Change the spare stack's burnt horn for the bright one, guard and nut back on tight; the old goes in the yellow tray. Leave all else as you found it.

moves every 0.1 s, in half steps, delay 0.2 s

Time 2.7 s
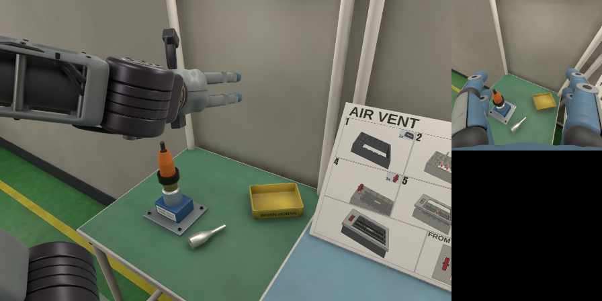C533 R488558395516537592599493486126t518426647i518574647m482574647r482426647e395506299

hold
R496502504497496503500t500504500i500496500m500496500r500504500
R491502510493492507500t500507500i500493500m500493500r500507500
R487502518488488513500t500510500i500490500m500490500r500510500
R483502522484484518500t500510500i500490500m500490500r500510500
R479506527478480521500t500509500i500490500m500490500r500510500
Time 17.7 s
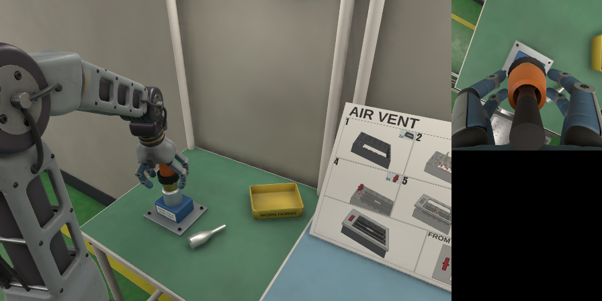C533 R455632424504598521599500484069t518458646i518543647m482541647r482459647e440528326

R488500511501592501500
R488500513500598500500
R492500515500588500500
R495500509501552499500
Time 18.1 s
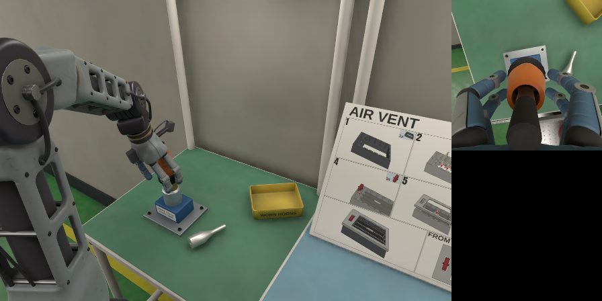C533 R452632426515598515568500426069t518458646i518543647m482541647r482459647e439528331

R499500501
hold
hold
R500500500500498500500t500502500i500498500m500498500r500502500
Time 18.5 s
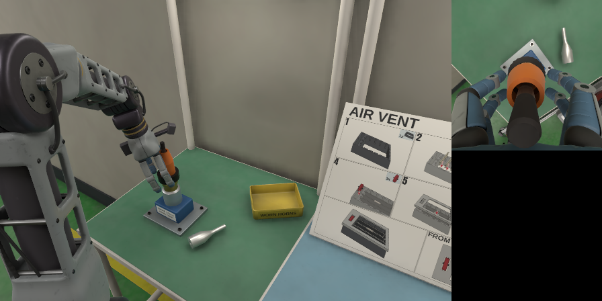C533 R451632427521598507532500405069t518458646i518543647m482541647r482459647e439529337

R500500500500496500500t500506500i500494500m500494500r500506500
R501500499500494500500t500509500i500491500m500491500r500509500
R501500499500494500500t500511500i500489500m500489500r500511500
R501500499500494500500t500511500i500488500m500488500r500512500
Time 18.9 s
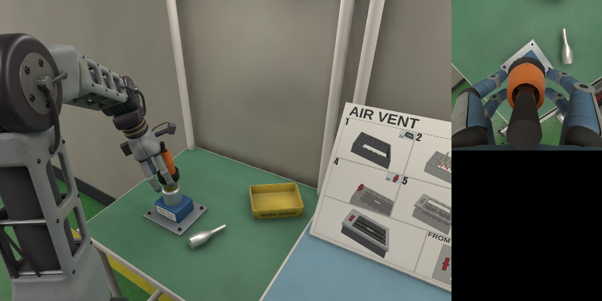C533 R451632427521598507534500406062t518462647i518539647m482538647r482462647e439529336

R500500497499488501500t500501500i500498500m500499500r500501500
R504500493499456501500t500509498i500486497m500490497r500510497
R508500488500420500500t500518495i500474492m500481493r500519493
R511500485500406500500t500524492i500466488m500472489r500528489
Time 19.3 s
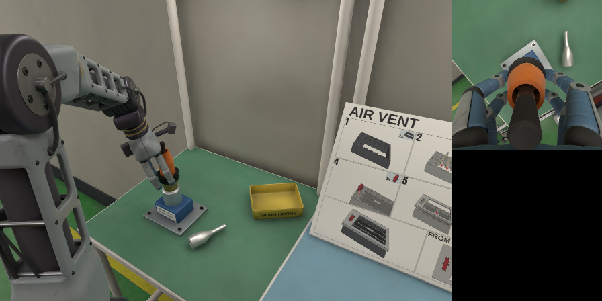C533 R452632427519598509543500410054t518465647i518536648m482529647r482471647e439529336

R512500489500408500500t500523493i500467489m500480492r500520492
R514500491500410500500t500527492i500464488m500487496r500513496
R514500494500412500500m500494499r500506499
R514500496499412499500
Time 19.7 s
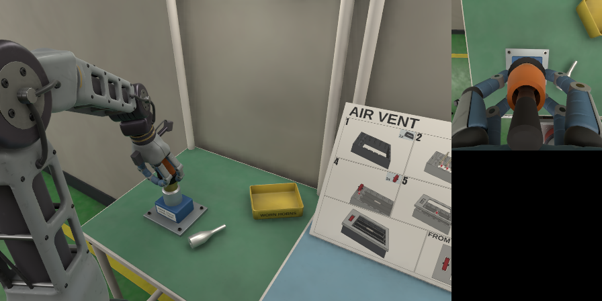C533 R454632425509598519589500455051t519467646i518534647m482506638r482494638e439528328

R514500499499412499500
R514500502500412500500
R514500505500410500500
R515500508500404500500
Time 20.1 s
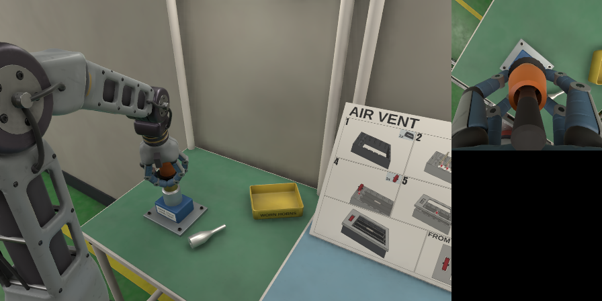C533 R457632424496598521598500518051t519468646i518535647m482506640r482494640e440528327

R513500512499398499500
R512500514499392499500
R510500519500386500500
R505500521499384501500
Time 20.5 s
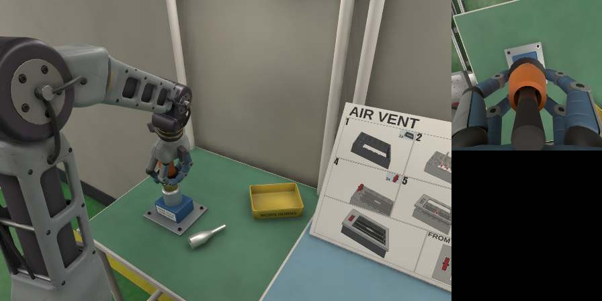C533 R460632426482598512555500584051t519468646i518535647m482506640r482494640e444529337

R501498523499382499500
R496498523499382499500
R491498522500382500500
R488498519500382500500
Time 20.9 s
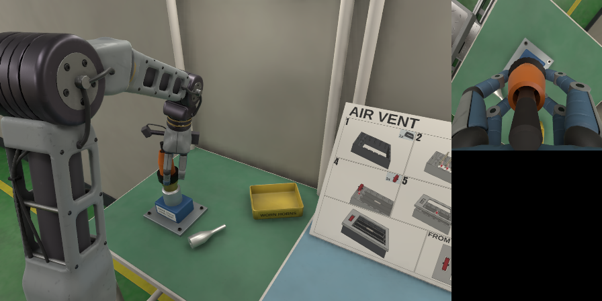C533 R461632429479598496482500598051t519467647i518534647m482506640r482494640e447531347

R484498515499380499500
R481498512499380499500
R478498510500382500500
R478496504500382500500
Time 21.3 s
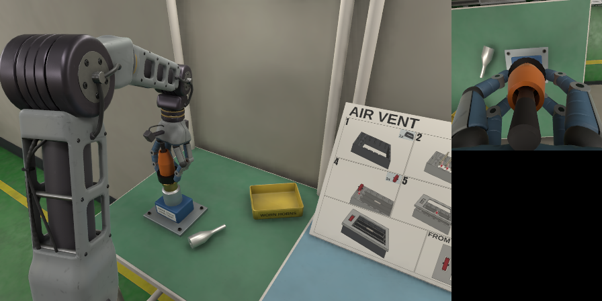C533 R458632433489598481413500550051t519467647i518534647m482506640r482494640e447534357

R477494498499382499500
R478494494499382499500
R480494490499382499500
R482492487501382499500
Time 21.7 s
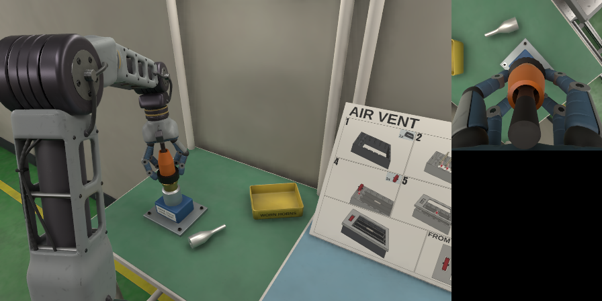C533 R455632433507598480406499466051t519467647i518534647m482506640r482494640e443534358

R486492482501382499500
R490492481501382499500
R493492483499408499500
R498492490500454497500
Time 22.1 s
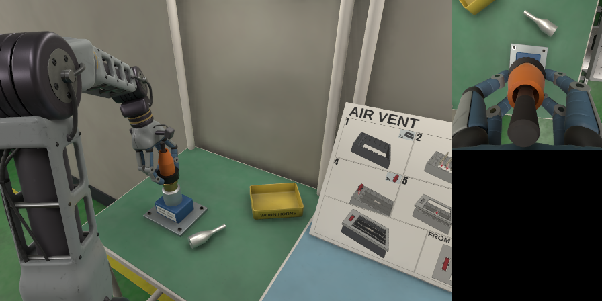C533 R451632430520598495475500403051t519467647i518534647m482506640r482494640e439531346

R500492497
R500492500501498499500
hold
hold
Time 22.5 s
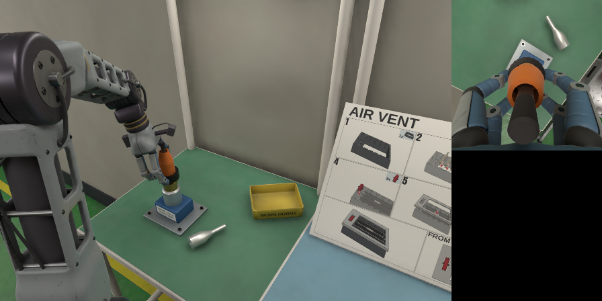C533 R451632429521598499496500400051t519467647i518534647m482506640r482494640e439530342

R500494500500504500500t500514497i500481496m500497499r500503499
R500494500500506500500t501500500i500499500m500499500r500501500
R499496501500506497500t500499500i500501500m500501500r500499500
R499498501500506497500
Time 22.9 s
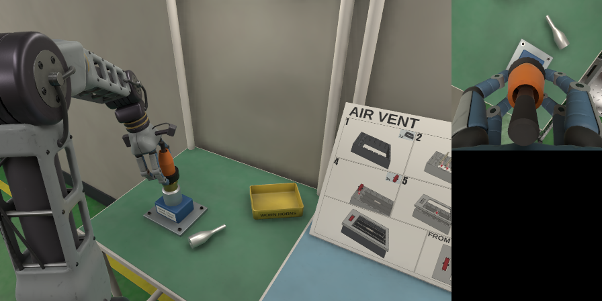C533 R451631429520598499494500400053t518466647i518535647m482507640r482494640e439530343

R500502500500506500500t500500499i500500499m500501500r500499500
R501504501500514500500t500499500i500500499m500501500r500499500
R503504508500552500500t500496500i500504500m500505501r500495501
R505502515500594500500t500492500i500508500m500517504r500483504
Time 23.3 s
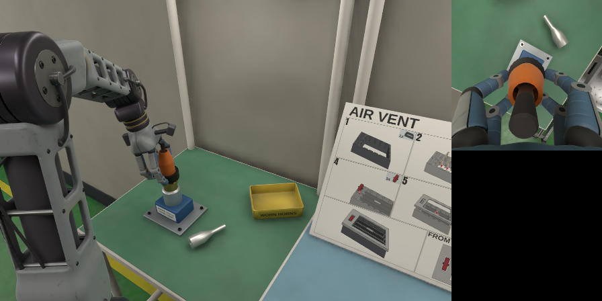C533 R451631429521598497487500401056t519464647i518536647m482508640r482492640e439530344

R510500519500614500500t500489499i500510500m500526505r500473505
R512500516500616500500t500493500i500507500m500527505r500473505
R516500512500616500500t500498500i500503500m500519503r500481503
R519500509500618500500t500502500i500499500m500511501r500489501
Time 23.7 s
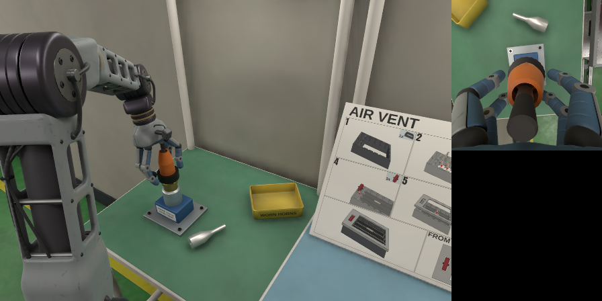C533 R453632432515598485430500429073t519455646i518544647m482526645r482474645e440532352

R520502505500618500500t500503500i500498500
R521500500500618500500t500503500i500497500
R521500495501616499500i500497500
R519500490501616499500t500502500m500501500
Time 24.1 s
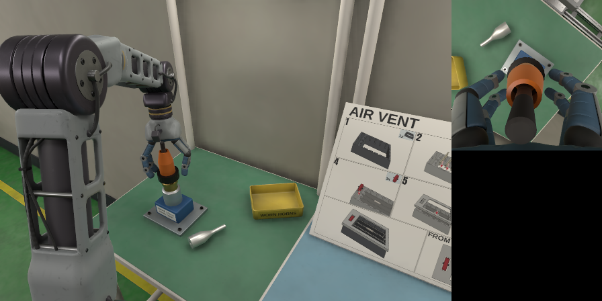C533 R456632433498598478400500508073t519456647i518544647m482541647r482459647e444535359

R515500486501618501500
R512500484501618501500
R509500481500616500500
R506500478500616500500
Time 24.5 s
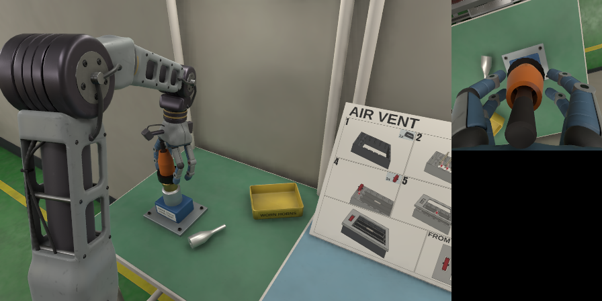C533 R460632431481598490451500587068t519458647i518542647m482541647r482459646e448533353

R500500479500618500500
R496500478500616500500
R490502481500614500500
R488500484500612500500
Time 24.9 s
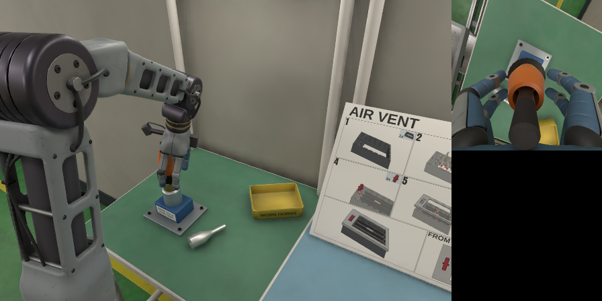C533 R460632428479598505524500597068t519458647i518542647m482541647r482459646e446531344

R485500487500606500500
R485500489501600499500
R485500492500594500500
R486500495500590500500
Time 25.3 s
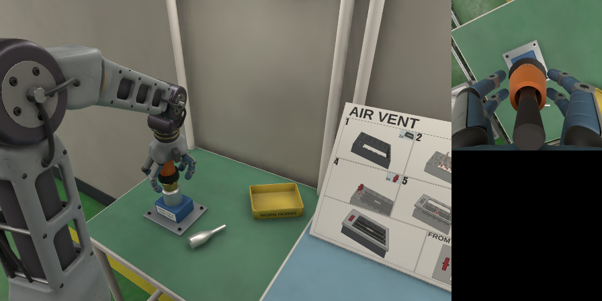C533 R458632425489598518587500550068t519458647i518542647m482541647r482459646e442528332

R486500501500588500500
R485500502501588501500
R486500504501588501500
R486500506500588500500
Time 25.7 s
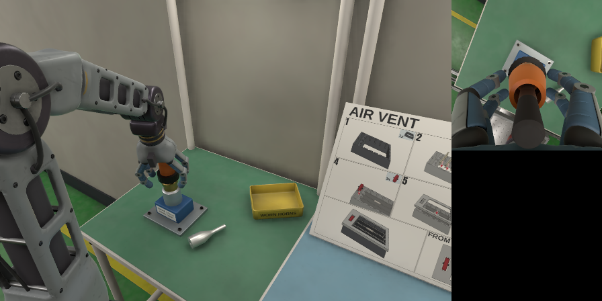C533 R455632424504598521598500478068t519458647i518542647m482541647r482459646e440528326

R488500511500590500500
R489500512500596500500
R489498515500600500500
R492500512500578500500
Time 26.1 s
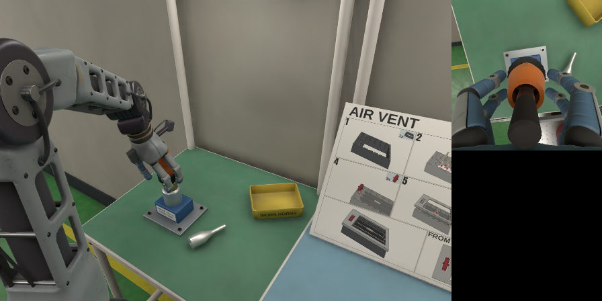C533 R453632425515598515570500429068t519458647i518542647m482541647r482459646e439528329

R497500506501540499500
hold
hold
hold
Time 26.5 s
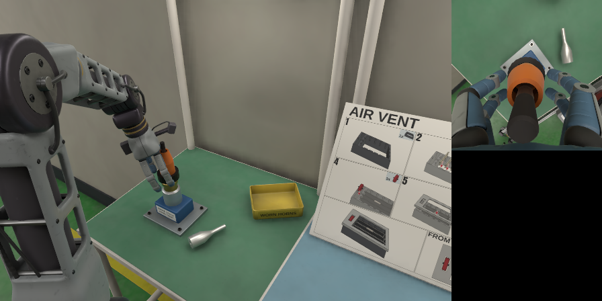C533 R451632427521598507531500405068t519458647i518542647m482541647r482459646e439529336

R500500500500496500500t500503500i500497500m500496500r500504500
R500500500500494500500t500507500i500493500m500493500r500507500
R501500499500494500500t500510500i500490500m500490500r500510500
R501500499500494500500t500511500i500489500m500489500r500511500
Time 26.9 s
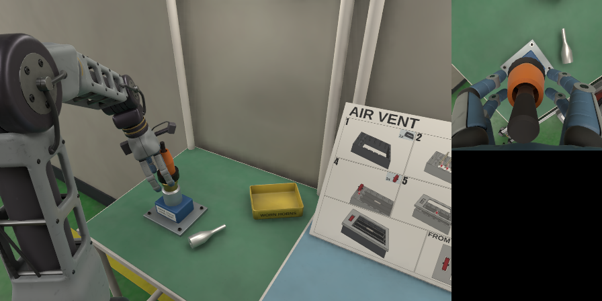C533 R451632427521598507533500406065t519460647i518541647m482540647r482460647e439529336

R499500499500494500500t500504500i500488500m500488500r500512500
R500500497500488500500t500505499i500493499m500495499r500505499
R504500493499456501500t500514497i500480495m500486496r500514496
R508502488499420501500t500523493i500469489m500477491r500523491
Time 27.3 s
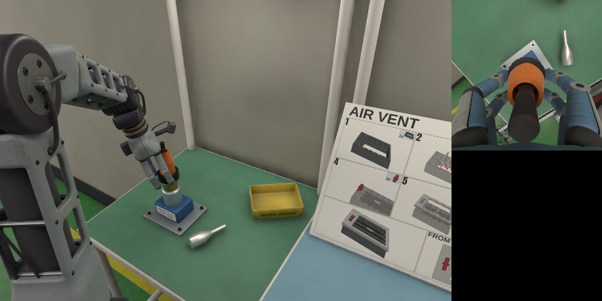C533 R452632427520598508538500407054t519465647i518535648m482527647r482473647e439529336

R509502487500406500500t500524493i500467489m500477491r500523491
R512500489500408500500t499527492i500464488m500482493r500518493
R514500491500410500500i500463487m500492497r500508497
R514500494500412500500m500495499r500505499
